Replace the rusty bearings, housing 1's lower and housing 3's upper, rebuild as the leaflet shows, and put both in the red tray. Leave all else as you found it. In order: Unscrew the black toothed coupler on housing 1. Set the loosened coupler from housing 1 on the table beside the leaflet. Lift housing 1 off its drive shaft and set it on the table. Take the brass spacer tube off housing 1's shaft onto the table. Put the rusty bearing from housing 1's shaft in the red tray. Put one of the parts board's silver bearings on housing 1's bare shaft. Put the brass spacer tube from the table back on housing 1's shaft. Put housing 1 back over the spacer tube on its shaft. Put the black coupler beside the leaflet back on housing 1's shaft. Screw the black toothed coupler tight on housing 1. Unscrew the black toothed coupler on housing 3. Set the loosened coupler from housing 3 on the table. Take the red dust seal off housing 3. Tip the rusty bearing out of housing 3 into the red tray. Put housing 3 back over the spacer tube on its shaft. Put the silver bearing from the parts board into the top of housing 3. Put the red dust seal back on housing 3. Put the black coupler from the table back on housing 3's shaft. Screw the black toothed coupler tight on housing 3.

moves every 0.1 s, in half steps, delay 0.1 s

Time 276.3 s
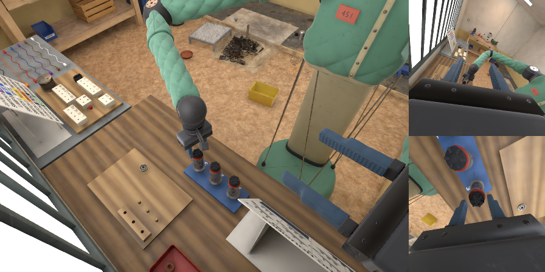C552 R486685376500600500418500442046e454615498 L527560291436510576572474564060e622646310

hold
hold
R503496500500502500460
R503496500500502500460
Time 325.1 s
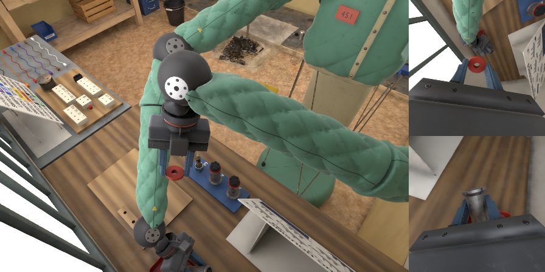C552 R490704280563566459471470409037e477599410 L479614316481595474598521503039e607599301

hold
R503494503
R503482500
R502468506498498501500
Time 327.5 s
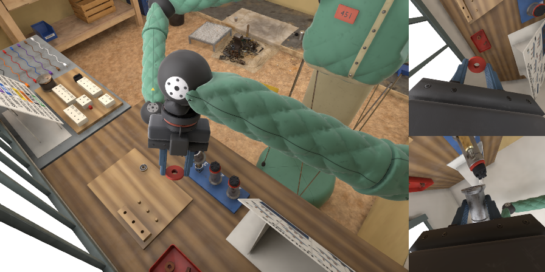C552 R489669368570528434571486569037e459614527 L479614316481595474598521503039e608599300

R502522534482494513500
R503522510
R503514497
R502506499500500500500
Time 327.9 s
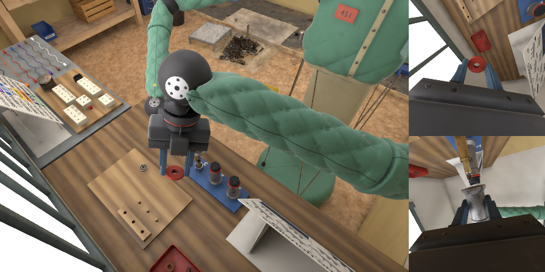C552 R489674374570526434568500573037e460617530 L479614316481595474598521503039e608599300

hold
hold
hold
hold
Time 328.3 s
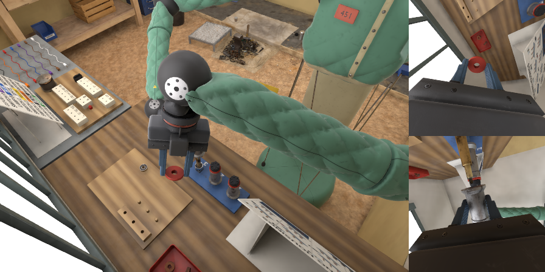C552 R488675374570526434569500573037e460617530 L479614316481595474598521503039e607599300

R500518500497500497500
R497544503496500495500
R500564503
R501574502
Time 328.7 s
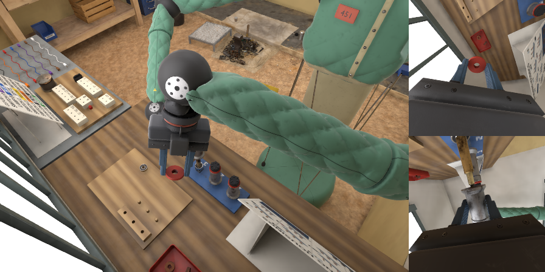C552 R487682375571523434568500573037e461622528 L479614316481595474598521503039e607599300

R503566500e504540468
R504550502e503530472
R503534500e502524475
R503522500
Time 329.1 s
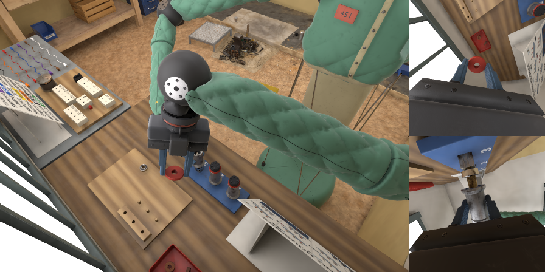C552 R487695375571523434568499573037e462628525 L479614316481595474598521503039e608599300

R503516500
R504516502
R503512500
R503508500
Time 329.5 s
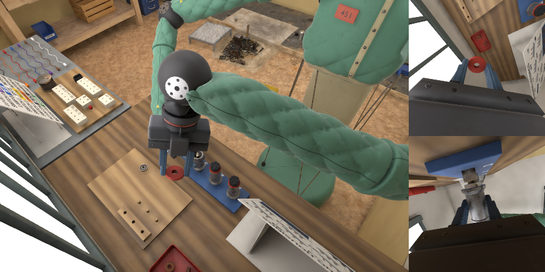C552 R487699375571523433569500573037e463629524 L479614316481595474598521503039e608599300

R503504500
hold
hold
hold
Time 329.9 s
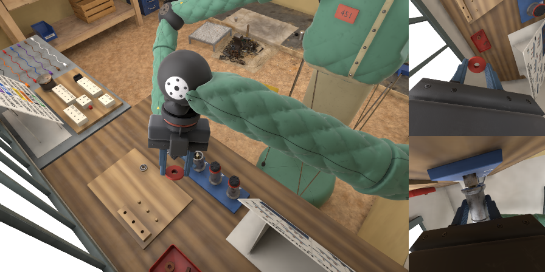C552 R487701375571523433568500573037e463630524 L479614316481595474598521503039e607599300

R503500500500500500524
hold
hold
hold
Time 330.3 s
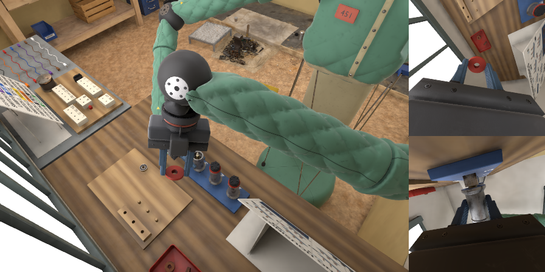C552 R487701375571523433568500573060e463631524 L479614316481595474598521503039e607599300

hold
hold
R501494504
R493496511
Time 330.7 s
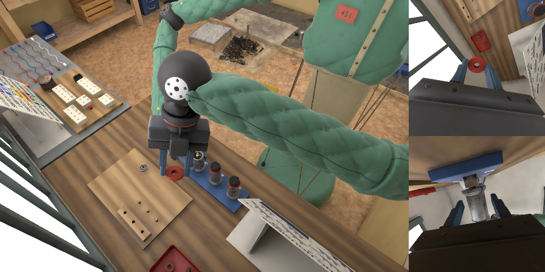C552 R487701375571523433568500573061e463630524 L479614316481595474598521503039e607599300

R483496520
R469498531
R457498539501498504485
R438498536504494530500
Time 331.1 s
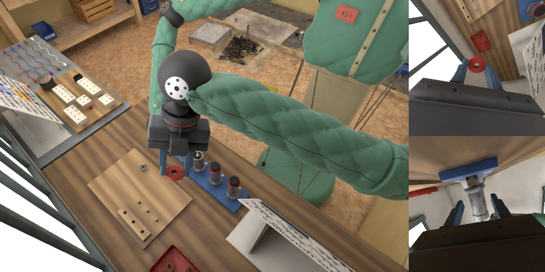C552 R482701380571523434568500573061e464629527 L479614316481595474598521503039e607599300

R420496525507486559500e477444491
R418496511510480572500e471440472
R422496500513474575500
R427494493516470575500
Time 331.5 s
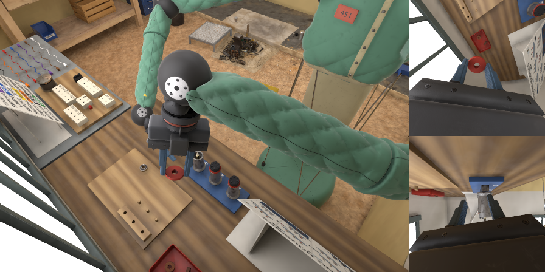C552 R463701384559560446551525583046e459615526 L479614316481595474598521503039e608599300

R430492491520466571500
R430492491523460569500
R430492491525458565500
R424494490530456561500e478474404
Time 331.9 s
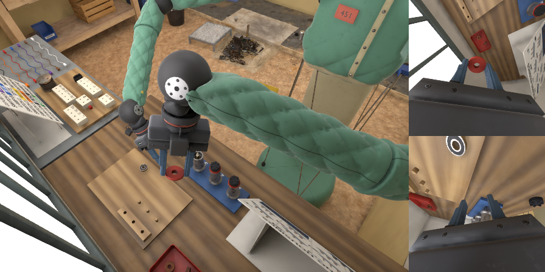C552 R447701382532590470511528595046e454607516 L479614316481595474598521503039e607599300

R423498489535454557500e481480396
R433512488533460546500e488494401
R450528493527468535500
R473528496517482520500
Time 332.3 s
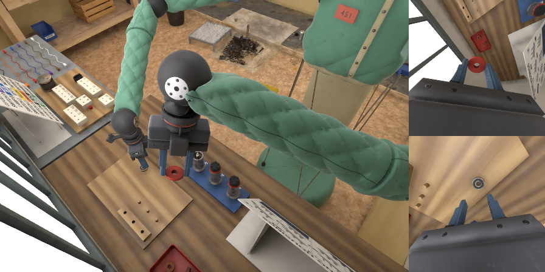C552 R431704380503600497476504597046e451603499 L479614316481595474598521503039e607599300

R494522499
R503514503
hold
R506500501
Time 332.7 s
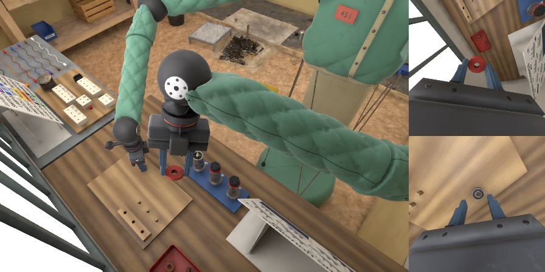C552 R430708380500600500473500596046e451604497 L479614317481595474598521503039e607599300

hold
hold
hold
hold
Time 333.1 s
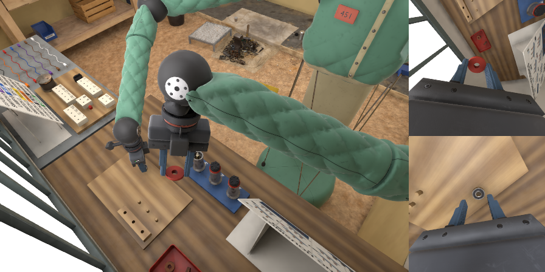C552 R430708380500600500473500596046e451604496 L479614316481595474598521503039e608599300

hold
R498514504
R494528505
R497530505501498502500
R500518503
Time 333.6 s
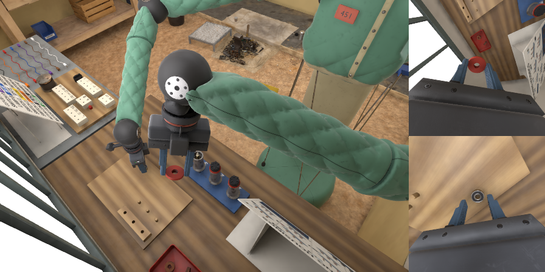C552 R429712380500600500473500596046e452606496 L479614316481595474598521503039e608599300

R503506500
hold
R503496500500500500460
R503496500500500500460
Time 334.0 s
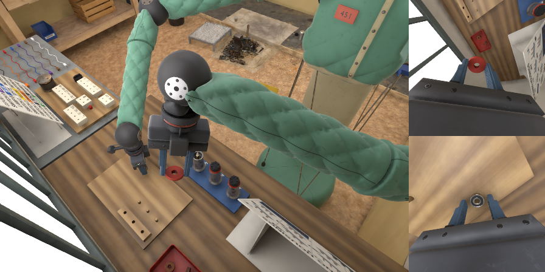C552 R429715381500600500472500596046e452607495 L479614316481595474598521503039e608599300

R503496500500500500460
R503496500500500500460
R503496500500500500490
R503496500498500501490
